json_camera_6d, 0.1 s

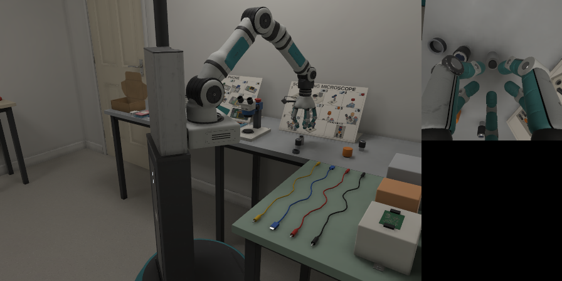R 461 -80 1588, 2 94 34, 92 -15 37, 42, tips 0 -29 147, 27 -9 147, 17 23 146, -17 23 147, -27 -9 147. Base. Camera 1336, -2 -94 -34
{"arm": {"position": [0.461, -0.080, 1.588], "rotation": [-0.403, -0.305, 0.863, 0.915, -0.152, 0.373], "gripper": 0.042, "thumb": [0.000, -0.029, 0.147], "index": [0.027, -0.009, 0.147], "middle": [0.017, 0.023, 0.146], "ring": [-0.017, 0.023, 0.147], "little": [-0.027, -0.009, 0.147]}, "base": [0.000, 0.000, 0.000]}

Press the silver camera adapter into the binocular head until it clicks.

{"arm": {"position": [0.462, -0.074, 1.591], "rotation": [-0.401, -0.305, 0.864, 0.916, -0.151, 0.372], "gripper": 0.042, "thumb": [0.000, -0.029, 0.147], "index": [0.027, -0.009, 0.147], "middle": [0.017, 0.023, 0.146], "ring": [-0.017, 0.023, 0.147], "little": [-0.027, -0.009, 0.147]}, "base": [0.000, 0.000, 0.000]}
